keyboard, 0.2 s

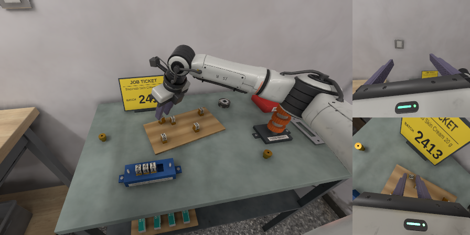R -55 392 467, -27 92 27, 71 0 71, 32. L -386 -9 212, -2 7 100, 97 -22 3, 128. Base. Head -20 41. Camera 453, 0 66 75, 100 0 0

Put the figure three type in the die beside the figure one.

R> f13
